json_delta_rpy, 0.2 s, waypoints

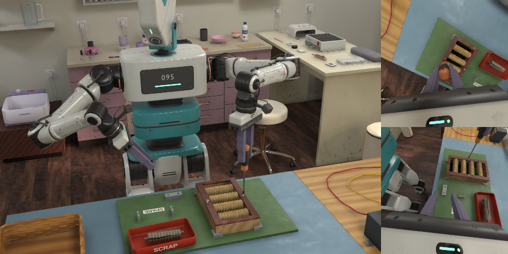R 380 -115 167, -2 61 -79, 100 3 0, 43. L 501 191 211, 0 0 -100, 63 -78 0, 29. Base. Camera 1748 -248 927, -89 18 -42, 21 98 -3

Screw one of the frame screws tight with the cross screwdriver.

{"right": {"position": {"x": -0.3, "y": -0.1, "z": 0.3}}, "left": {"position": {"x": -1.2, "y": -0.7, "z": 0.3}, "rotation": {"roll": 0.0, "pitch": 0.0, "yaw": 27.0}, "grip": 0.00}}
